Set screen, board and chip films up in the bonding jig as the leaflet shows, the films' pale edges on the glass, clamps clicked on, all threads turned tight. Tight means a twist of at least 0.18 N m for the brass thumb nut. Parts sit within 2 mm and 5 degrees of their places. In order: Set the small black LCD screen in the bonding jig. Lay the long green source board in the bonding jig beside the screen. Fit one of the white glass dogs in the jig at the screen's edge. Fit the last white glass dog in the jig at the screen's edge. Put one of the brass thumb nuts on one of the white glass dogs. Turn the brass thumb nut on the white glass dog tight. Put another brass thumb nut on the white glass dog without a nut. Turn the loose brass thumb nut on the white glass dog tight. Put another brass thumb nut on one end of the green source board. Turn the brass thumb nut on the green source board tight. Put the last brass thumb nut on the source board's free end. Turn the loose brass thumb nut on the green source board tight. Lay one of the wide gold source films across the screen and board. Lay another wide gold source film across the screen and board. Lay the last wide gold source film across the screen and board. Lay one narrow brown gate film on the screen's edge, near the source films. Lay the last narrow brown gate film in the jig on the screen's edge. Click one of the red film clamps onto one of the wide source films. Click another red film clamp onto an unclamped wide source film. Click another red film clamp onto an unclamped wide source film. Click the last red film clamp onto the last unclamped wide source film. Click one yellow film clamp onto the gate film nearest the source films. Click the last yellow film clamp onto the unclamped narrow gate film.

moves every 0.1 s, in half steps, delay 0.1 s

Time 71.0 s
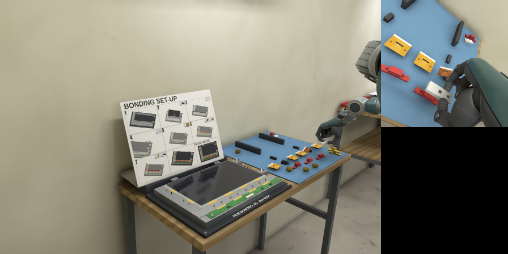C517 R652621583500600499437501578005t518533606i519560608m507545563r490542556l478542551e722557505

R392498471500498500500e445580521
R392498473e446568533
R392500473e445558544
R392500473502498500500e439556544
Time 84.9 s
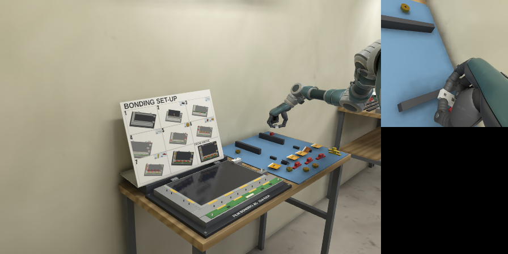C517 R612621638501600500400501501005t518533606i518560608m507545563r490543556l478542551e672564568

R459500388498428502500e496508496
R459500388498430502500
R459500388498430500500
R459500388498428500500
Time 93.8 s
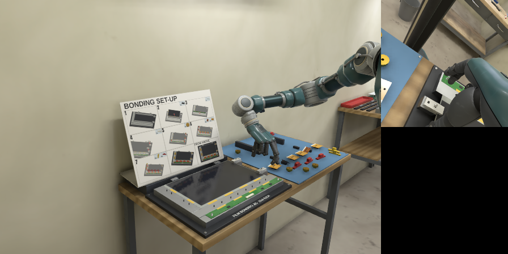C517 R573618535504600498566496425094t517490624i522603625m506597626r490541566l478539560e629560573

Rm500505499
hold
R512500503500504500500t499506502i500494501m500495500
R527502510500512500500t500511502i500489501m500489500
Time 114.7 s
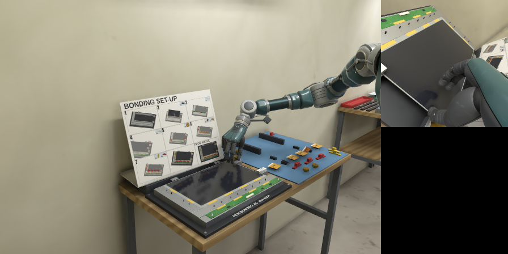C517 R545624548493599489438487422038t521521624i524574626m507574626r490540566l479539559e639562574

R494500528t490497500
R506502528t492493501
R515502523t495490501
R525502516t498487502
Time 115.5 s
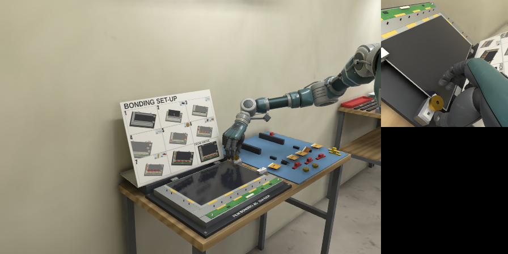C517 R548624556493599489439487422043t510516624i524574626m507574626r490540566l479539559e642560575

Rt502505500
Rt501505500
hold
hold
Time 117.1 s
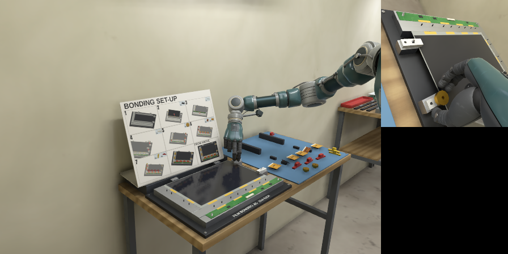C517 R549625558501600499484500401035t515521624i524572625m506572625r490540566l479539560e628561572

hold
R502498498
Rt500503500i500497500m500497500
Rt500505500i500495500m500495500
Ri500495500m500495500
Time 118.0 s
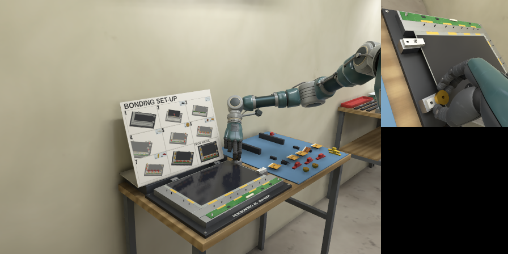C517 R549625558502600500486500401023t515527624i524565626m506566626r490540566l479539560e627561572

Rt500504500i500500499
Rt500501500i500498499m500498499
Rt501513496i498491497m500492497r500500498l500500499
Rt503525490i497484495m499486494r500500497l501500497
Rr500500497
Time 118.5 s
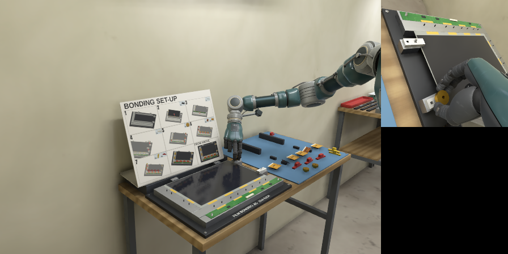C517 R549625558502600500486500401018t515531624i524562625m506565625r490540565l479539559e627561572

R502498498500502500500t503524491m499487495r500500497l501501497
R502498498500514500500r500500497
R502498498502530502500r500500497l500500498
R502498498502556502500i498486495r500500497l500500498e547480521
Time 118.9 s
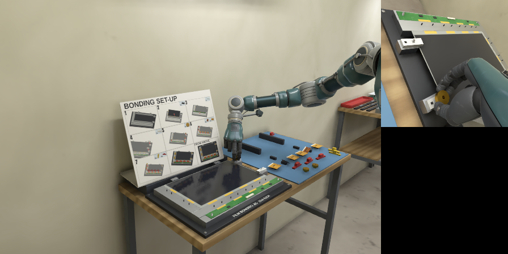C517 R549625558502600500479500402016t515532624i523561625m505564625r490540561l479540555e628561572

R500498498500572502500
R500498498500552500500r500501497l500501498
R500498498500522500500t503526490i497485495l500501498
R500498498
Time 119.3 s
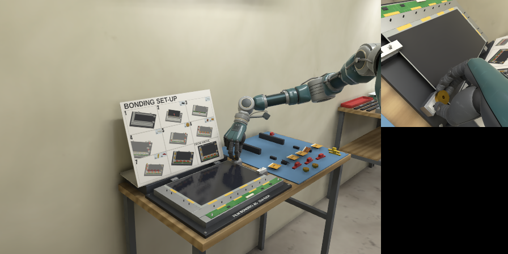C517 R550625557502600500444501417016t514532624i524561625m505564625r490541558l479540553e638557576

Rr499501499l500501499
R500498498500502502500t504531486i497483493m500486494l500501499
R500498498500512502500t505534484i497481492m500484493r500501499
R500498498500528500500r500501499
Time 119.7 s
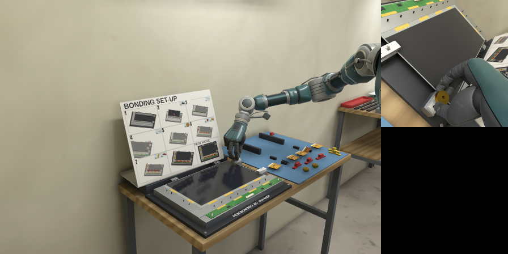C517 R549625557501600500442501419015t514532624i525560625m505563625r490542557l478542551e638556577

R502498498502548500500
R502498498502560500500t505531486i495484493m500486494r500501499
R500498498500542500500t506534484i494482492m500485493
R500498498t505527489i495486494m501488495
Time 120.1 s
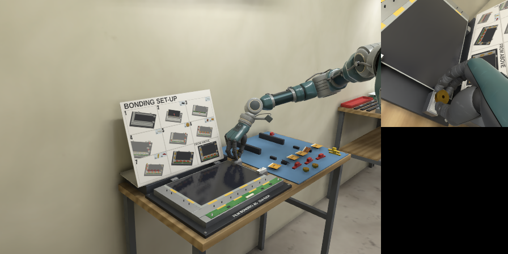C517 R550625557502600500418501442014t514532624i526559625m505563625r490543556l478542551e644552579

Rt505524491i495487495m501490496
Rt506527488i496485494m500488495
R500498498502502500500t506533485i496482493m500485494
R500498500502514500500t506535483i496481492m500485493
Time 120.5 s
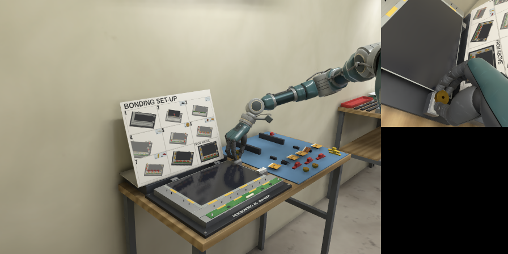C517 R549625557502600500417501445015t514532624i525560625m505563625r490543556l478542551e644551579

R502498498500528500500
R502498498500548500500e522506499
R500498498500558500500t506531486i495483493m499486494
R500498498500542500500t506526489i495485494m500489495
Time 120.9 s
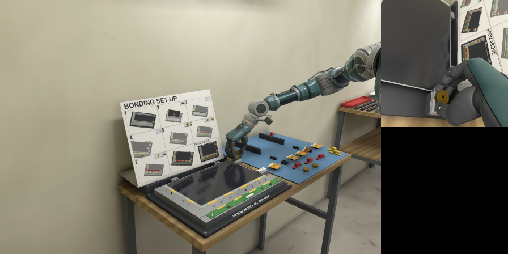C517 R549625557502600500406501467014t514532624i526560625m506563625r490543556l478542551e647550580

R500498500500518500500t506529487i495483493m500487494
R500498500t507532485i495481492m500485493
Rt507534484
Rt505527489i496485494m499488495
Rt502509497i498495498m500496498
Rt500499500i499501500m500501500
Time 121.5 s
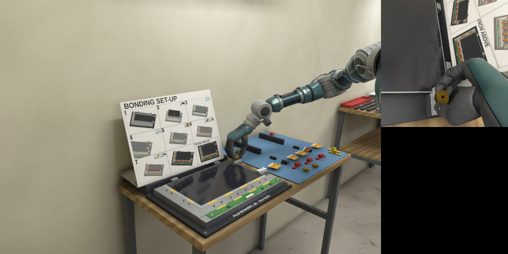C517 R549625557501600499402501480015t514532624i526560625m506563625r490543556l478542551e649552579

Rt500499500i499502500m500501500
Rt500499500i500502500m500502500
Rt500499500i500502500m500502500
Rt500495500i500506500m500506500r500499501l500499501
Rt501491500i499510500m500507500r500499502
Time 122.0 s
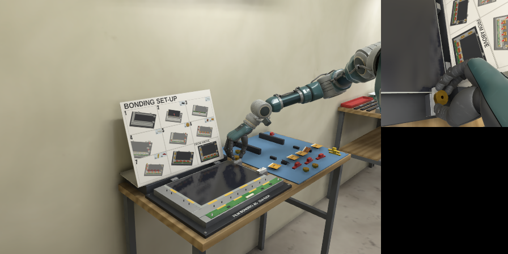C517 R549625557501600499402501480021t514528624i526563625m506566625r490543556l478542551e649552579

Rt501494500i498508500m500505500r500498506l501498505
Ri498504500m500501500r500499504l501499504
Ri499500500l501498504
Rr500500502l500499504
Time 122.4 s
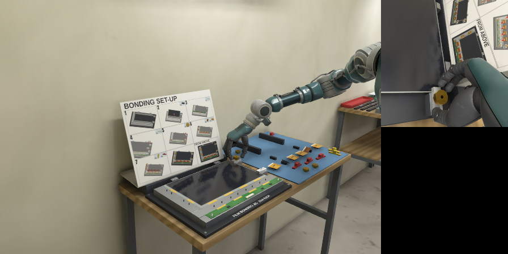C517 R549625558501600499402501480036t515521624i524573626m506572625r490541561l479540555e649552579

hold
Rr500500502
Rr500500502
Rr500500502
Rr500500502
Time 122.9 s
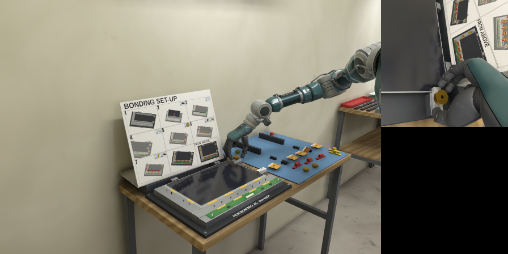C517 R549625557501600499402501480035t515521624i524572625m506571625r490541564l478539559e649552579

hold
R502498498500486500500r500499501
R504498498500470500500
R502498500500452500500r500500501e480486505
R502500500500440500500
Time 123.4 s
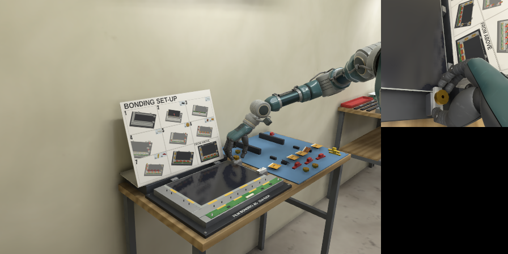C517 R549625557502600500405501470035t515521624i524572625m506571625r490540566l478539559e647550580

R502498498498434502500
R502496496498432502500
R502498496498430502500
R502498498500430502500
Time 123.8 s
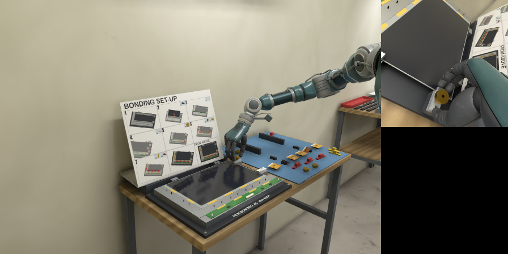C517 R550625558502600499427501431035t515521624i524572625m506571625r490540566l478539559e642553578

R502498498500432500500
R502498500500436500500
R502498498500448500500
R504498498500462500500
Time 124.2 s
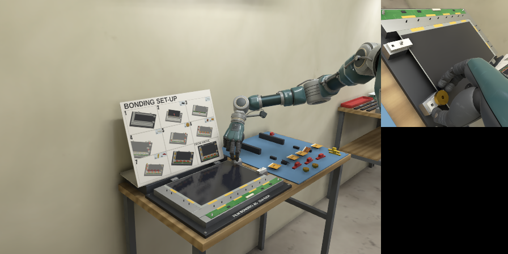C517 R549625558501600499468500405035t515521624i524572625m506571625r490540566l478539559e632559574

R504498498500478500500
hold
hold
hold
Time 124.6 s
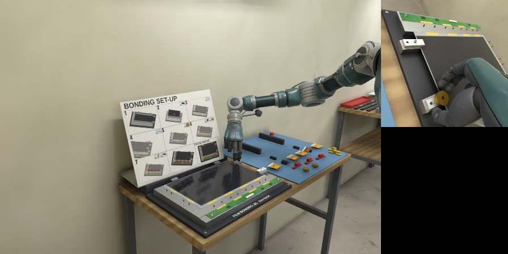C517 R549625557501600499486499401035t515521624i524572625m506571625r490540566l478539559e627560572

Rt500501500i500497500m500498500
Rt500504500i500495500m500496500
Ri500494500m500496500
Rt500504500i500494500m500496500
Rt500503500i500494500m500496500
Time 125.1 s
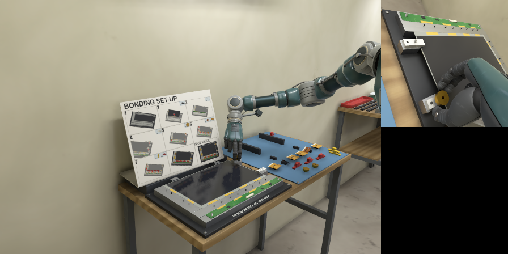C517 R549625557501600499486499401028t515524624i524567626m506568625r490540566l478539559e627560572

Rt500503500i500494500m500496500
Rt500503500i500494500m500496500
Rt500504500i500499499m500501500
Rt500504500i499500499
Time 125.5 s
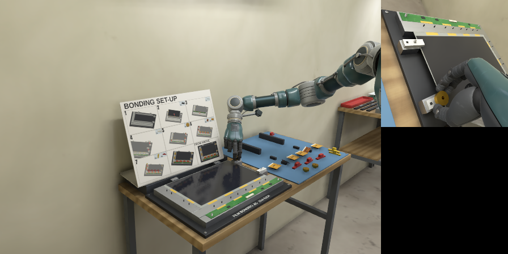C517 R549625557501600499486499401020t515528624i524561626m506564625r490540566l478539559e627560572

Rt501511497i498492497m500494497r500500499
Rt502523492i497483495m499486495r500500497l501501498
Rt504534484i496477491m499481491
R502498500500502500500m499482492r500500497l501501497
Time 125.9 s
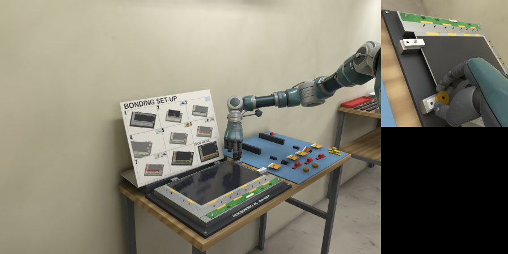C517 R550625557502600499486499401016t515531624i524560626m506563625r490540564l479539558e627560572

R500498500502512500500t504534484r500500497
R500498500504528502500l500500498
R500498500504554502500r500500497l500500498
R498498500502574502500
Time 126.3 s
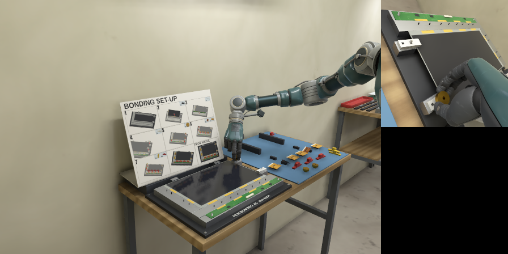C517 R550625557501600500473501404015t515532624i523560625m505563625r491540561l479540555e630560573

R498498500500556502500t504533485m500482492r500500497l500501498
R498498502500526502500
hold
Ri498480492r499501498l500501498
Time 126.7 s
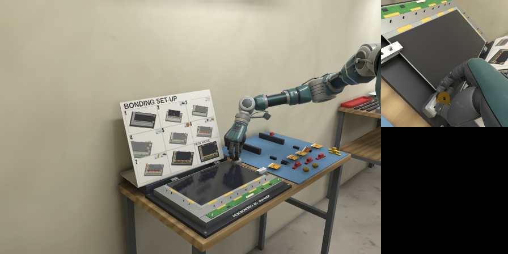C517 R550625557501600500444500417015t513531624i522559625m505563625r491540558l479541553e638557576

hold
R498498502502514500500
R498498502502528500500t506534484i494486494m500480491r500502499
R496498502502548500500i494491495m500479490e525474514
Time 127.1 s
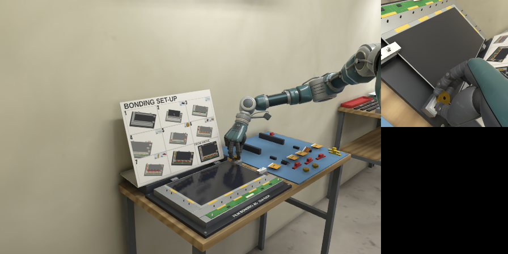C517 R550625557502600500439501420011t512532623i526552624m505564625r490541557l478542551e639556577

R496500504502562500500
R494498504500548502500t508533485i496489495
hold
hold
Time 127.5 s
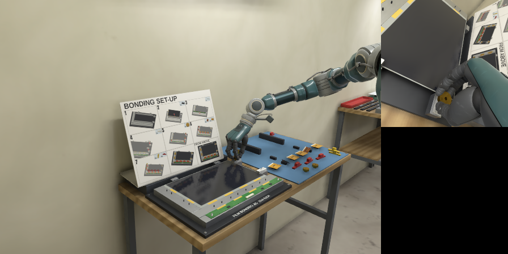C517 R550625556502600499418501443011t513533623i523554624m501564625r490543556l478542551e644551579

hold
Rt503519493i499493497m503486494
Rt500502500i500499500m501499500
Rt500499500i500501500m500501500
Rt500499500i499501500m499501500
Rt500499499i499502499m499501499
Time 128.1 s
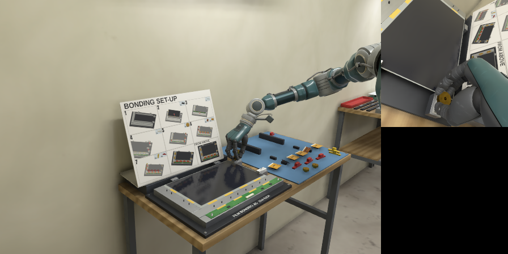C517 R550625556502600499417501444014t514531624i524555625m502565626r490543556l478542551e644551580

Rt500498500i499502500m499502500
Rt500492500i501513500m501508500r500498502l500499502
Rt501492501i501517501m503510500r500497504l500498505
Ri500518500m504506500r500498506l500499504
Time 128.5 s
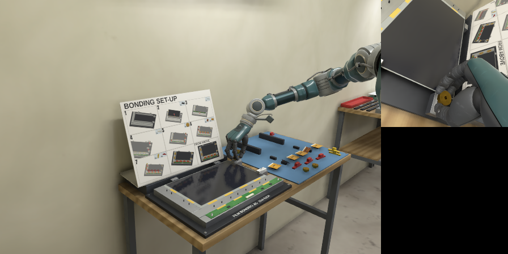C517 R550626557502600499417501444022t514528623i524560624m501569626r490542556l478541551e645551580

Ri499507501m504500500
Ri499499500m503496500l501500502
Rr500500502
Rr500500502l500500502
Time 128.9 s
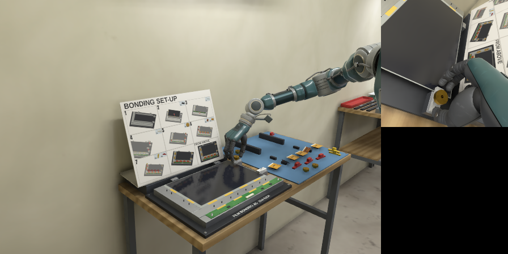C517 R549625558501600500417501444037t514522624i524574625m506574625r490540562l478540556e644551580

Ri500499500r500500502l500500502
Rr500500502
Rr500500502
Rl500500501
R502498498500488500500
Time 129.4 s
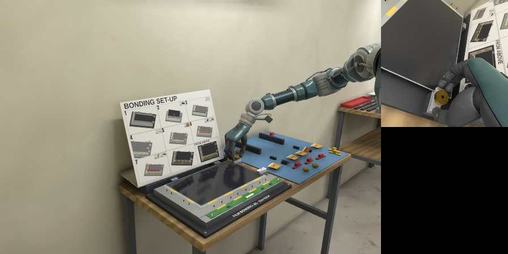C517 R549625557501600500417501444035t515522624i524572625m506572625r490540566l478540558e644550580

R502498498500470500500
R502498500500452500500l501499501
R502498500500440500500
R502498498498432500500
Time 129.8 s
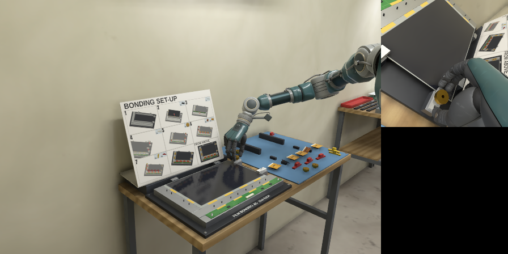C517 R549625558501600500433501426035t515522624i524572625m506572625r490540566l479539560e642554578

R502498498498428500500
R502498498500430500500
R502498498500432500500
R502498498500444500500
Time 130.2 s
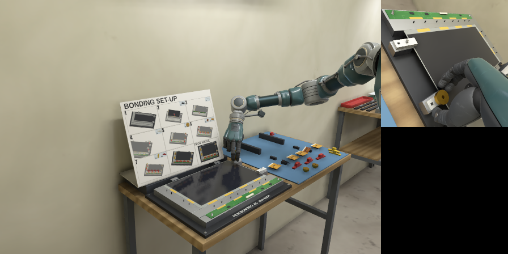C517 R549625558502600500477500403035t515522624i524572625m506572625r490540566l479539560e631559574

R502498500500460500500
R504498500500478500500
R504498500500490500500
R504498498
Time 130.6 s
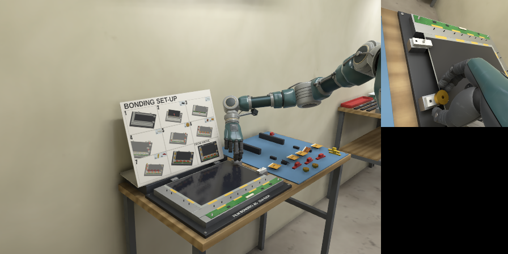C517 R549625558502600499503499400035t515522624i524572625m506572625r490540566l479539560e622561571

hold
Rt500501500i500499500m500498500
Rt500505500i500496500m500495500
Rm500495500
Rt500504500i500496500m500495500
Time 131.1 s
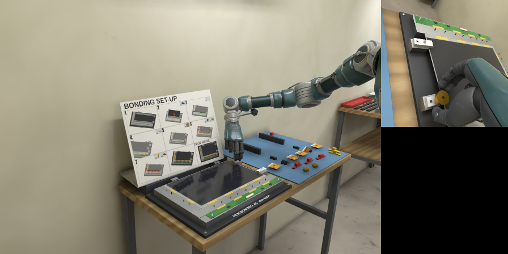C517 R549625558502600499503499400032t515523624i524570625m506570625r490540566l479539560e622561571

Rt500504500i500496500m500495500
Rt500504500i500496500m500495500
Rt500504500i500496500m500499499
Rt500499500i500496500m500500499
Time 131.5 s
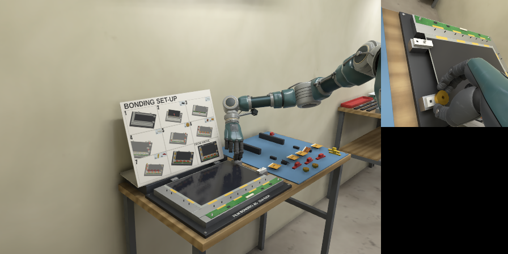C517 R549625558502600499503499400021t515528624i524564625m506564626r490540566l479539560e622561571

Ri500496500
Rt501511497i499496499m500494498r500500499l500500499
Rt503525491i498490496m499487495r500500497l500500497
Rt503531488i498486495m499485494
Rt502525491i498488496m499487495r500500497l501500497
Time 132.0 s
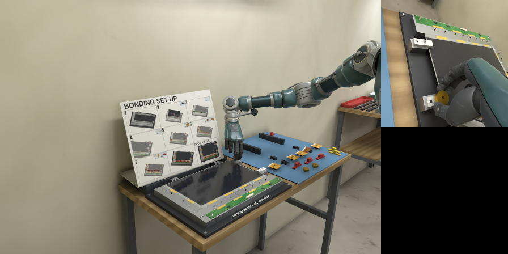C517 R549625558502600499503499400017t516531624i523562625m506564625r490540564l479539558e622561571

R502498498502512502500r500500497l501501497
R502498496502526502500r500500497
R502498498502544502500t502526490i498488495m500486494r500500497l500500498
R500498498502558500500t504529488i498486495m500484493r500500497l500500498
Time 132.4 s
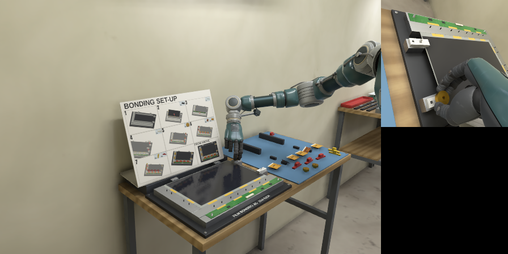C517 R550625558501600500491500400016t514531624i523561625m505564625r490540561l479540555e625561572

R500498498500548500500t505533485i498486494m500482491l500500498
Rt508534484i498486494m499481490r500501498l500501498
R498498500500506502500m499480490
Rt510534484i498488495l500501499
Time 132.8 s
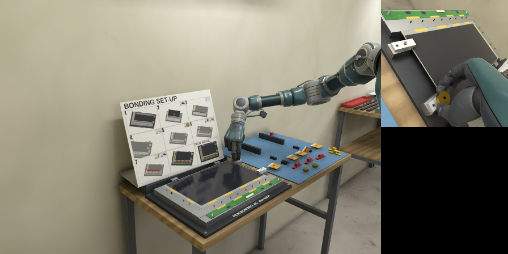C517 R550625557502600500466500406015t510532623i524559624m506565625r490540558l479540552e633559574

Rt510534484r499501499l500501499
hold
R498496498500512500500e504490506
R498498498500526500500t510534484m496479490r500502499
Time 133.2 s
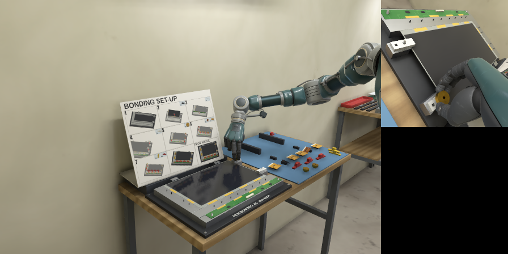C517 R550625557501600500465500406015t512532624i525559624m509565625r490541557l478541551e633559574

R498498498502546500500
R498496498502560500500t512534484
R496496500500548502500
Rt515534484
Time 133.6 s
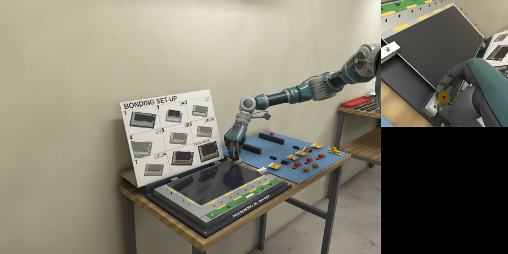C517 R550625557502600500437501422014t509533623i525558624m506565625r490543556l478541551e639555577

R498496498500506502500
hold
Rt517534484
Rt515530487i496490496m499482492
Rt507513496i498496498m500492497
Rt499500500i500501500m501500500
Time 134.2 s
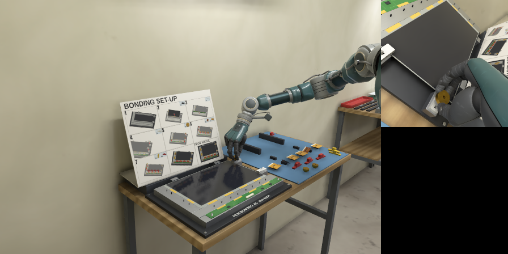C517 R550625557501600500434501425014t509533623i525558624m506565625r490543556l478541551e641554578

Rt500499500m500501500
Rt501499500i500502500m500501500
Rt501499500i500502500m500502500
R500498500t501496500i500504500m500504500
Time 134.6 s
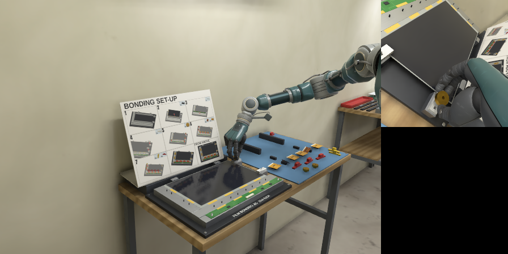C517 R549625557501600500433501426019t508529624i526561624m506566625r490543556l478541551e641554578

Rt504491500i500509501m500507500r500499502l501498503
Rt505492501i500511501m500505500r500498506l500498505
Rt505496501i498506501m500502500r500499504l500499504
Rl500500502
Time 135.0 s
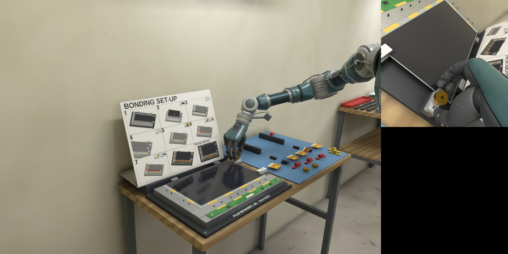C517 R549625557501600500433501426036t513521624i526572625m507573625r490541560l478539555e641554578

Rm500499500r500498503l500500502
Rr500498504
hold
Rr500500502l501500502
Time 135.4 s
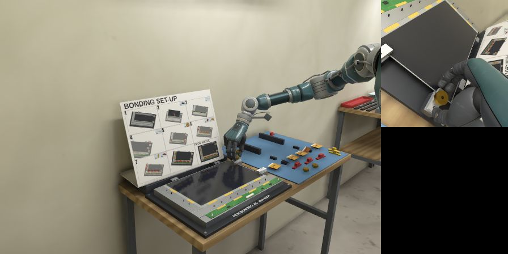C517 R549625557501600500433501426035t514521625i524572625m506572625r490539564l478539557e641554578

Rt501499500i500501500m500501500
R506480502500504500500i500502500m500502500r500501501
R513458509500506500500r500501501l500500501
R526456532500516500500t500499500e533454518
R542474558500528500500e557476509
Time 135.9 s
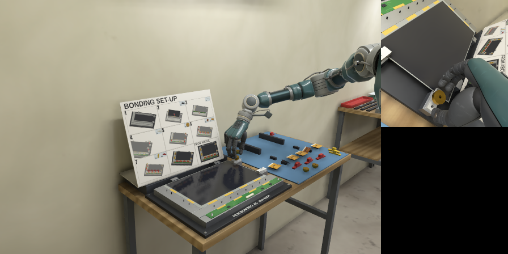C517 R550621558501600500431501427038t515521625i524573625m507573625r490540566l479539559e642550580

R539490580500538500500e558496500
R526498591500540500500
R508498596500540500500
R502500596502540500500
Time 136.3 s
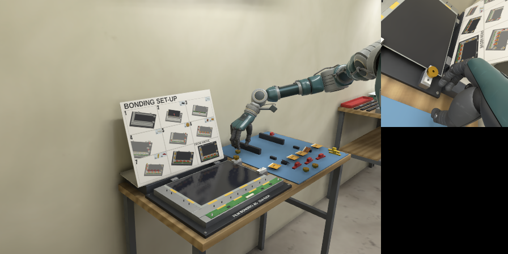C517 R557618574501600499416500446039t515520625i524574625m507574625r490540566l478539559e653547581

R502502594502538500500
R504504590502536500500e496498500
R502512570500528502500e490502501
R503522544502518500500e486510499
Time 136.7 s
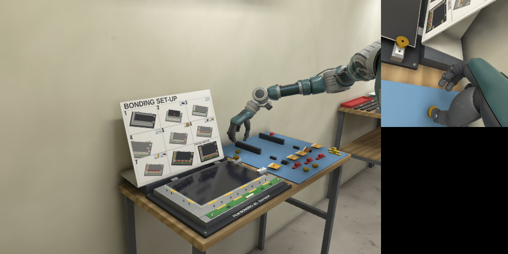C517 R557619594501600499404500471039t515520625i524574625m507574625r490540566l478539559e654547580

R501520520502510500500e492512497
hold
hold
hold
